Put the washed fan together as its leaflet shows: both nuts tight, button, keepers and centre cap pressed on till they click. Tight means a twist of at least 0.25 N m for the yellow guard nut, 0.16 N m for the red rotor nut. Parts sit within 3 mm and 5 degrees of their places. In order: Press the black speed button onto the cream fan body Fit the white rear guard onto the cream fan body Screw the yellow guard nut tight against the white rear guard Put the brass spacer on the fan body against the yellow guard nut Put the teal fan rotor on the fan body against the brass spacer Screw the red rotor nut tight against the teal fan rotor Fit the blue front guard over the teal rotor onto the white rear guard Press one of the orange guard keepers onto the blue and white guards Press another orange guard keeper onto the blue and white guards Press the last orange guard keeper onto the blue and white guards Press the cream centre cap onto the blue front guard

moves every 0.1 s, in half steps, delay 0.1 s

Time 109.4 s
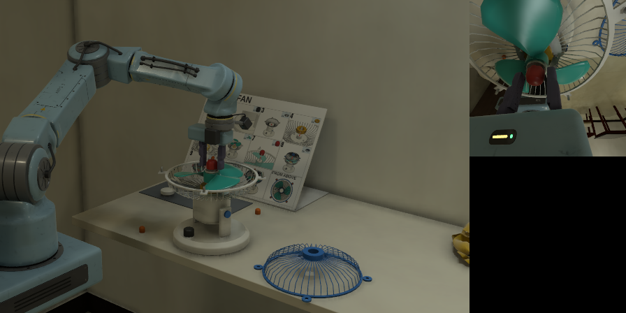C517 R494637653499600500588501453038e415580674

R503500514500406500500e500454478
R502500516500398500500e501450475
R498500516500396500500e503448471
R494498515500392500500e502446468
R492498514500394500500e503448467
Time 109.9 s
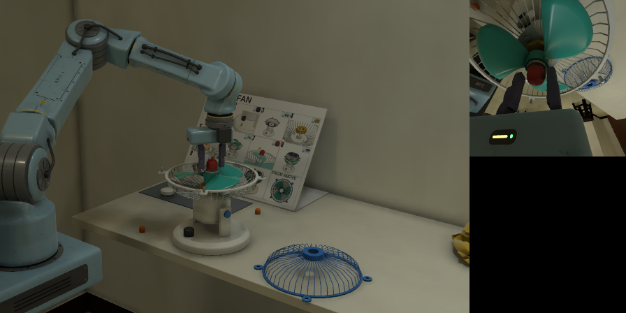C517 R494637657500600500592500540038e415567668

R489498513500394500500e504446463
R486500509500394500500e505448461
R484500507500394500500e505452461
R484500502500396500500e507454460
R483498500500394500500e510454454
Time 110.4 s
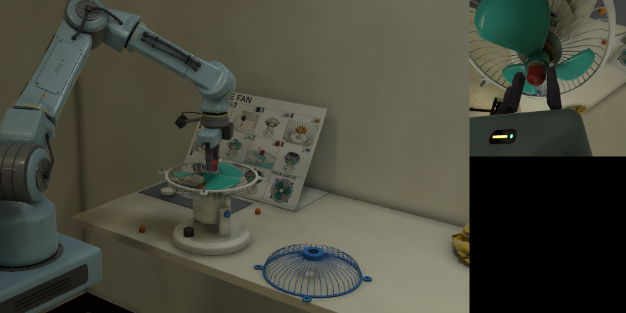C517 R490637660500600500515500599038e416553658

R484498498500396500500e511458455
R485500494500394500500e514460454
R487500490500394500500e517462453
R489500489500396500500e519466452
R492498488502396501500e520470454
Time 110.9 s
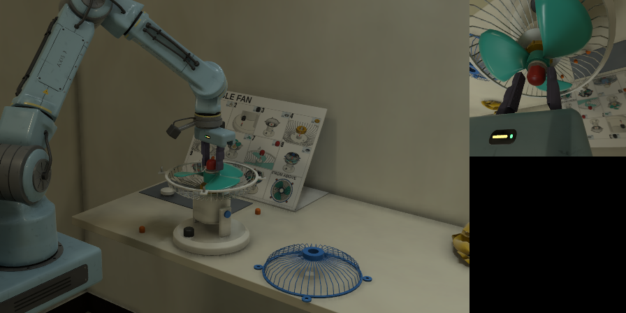C517 R486637658500600500426500567038e420542646

R493498484502396501500
R496500483500396500500
R500500485500394500500
R503500486500396500500
R506500485500394500500e524488462
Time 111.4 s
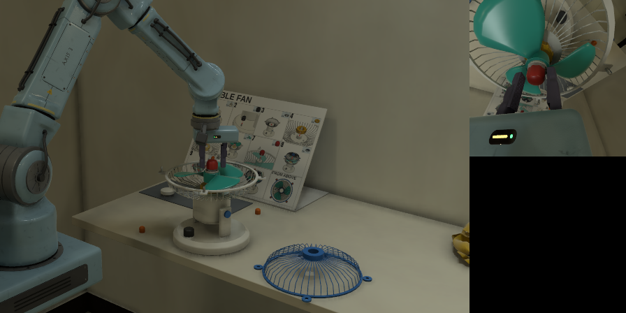C517 R485637654499600500403499474038e426535633

R508500486500396500500e524492467
R511500489502396501500e526494467
R514500491502398501500
R513500494500418500500
R510498497500442500462
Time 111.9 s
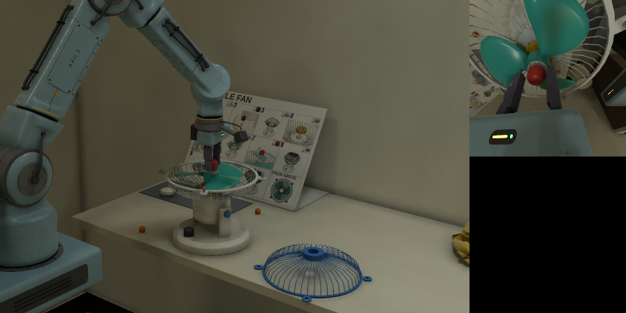C517 R488637651500600500466499406038e433533624

R506500502502468501500
R501500507
hold
R499500504
hold
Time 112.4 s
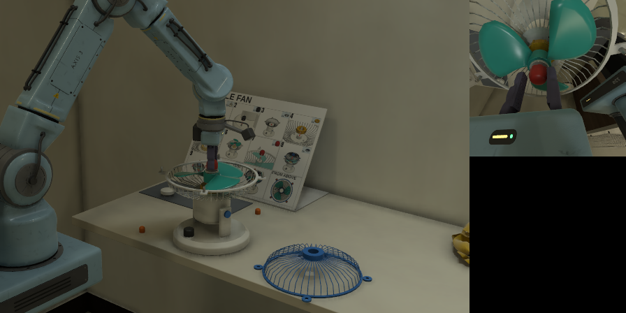C517 R489637652499600500486500401029e436533621

hold
hold
hold
R497500501500522500500
R495500502500548500500
